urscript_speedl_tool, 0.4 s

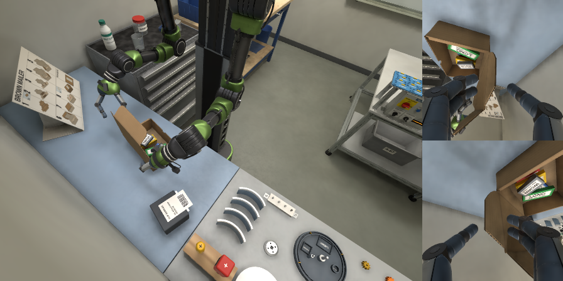R -400 676 592, 8 73 -67, 99 2 14, 48, tips 0 -33 145, 12 32 147, -12 32 147. L -196 671 369, -57 74 35, -54 -3 -84, 49, tips 0 33 145, 12 -33 146, -12 -33 146. Base. Camera 1711, 5 82 57, 100 -7 0

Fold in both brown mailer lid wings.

speedl(in_tool([0.002, 0.000, 0.000, 0.00, 0.01, 0.00]), a=5) # right
rq_move(157) # right
set_thumb([0.000, 0.000, 0.000]) # right
set_index([0.000, 0.000, 0.000]) # right
set_middle([0.000, 0.000, 0.000]) # right
speedl(in_tool([-0.001, 0.000, 0.004, 0.00, 0.00, 0.00]), a=5) # left
rq_move(155) # left
set_thumb([0.000, 0.000, 0.000]) # left
set_index([0.000, 0.000, 0.000]) # left
set_middle([0.000, 0.000, 0.000]) # left
set_base([0.000, 0.000, 0.000])
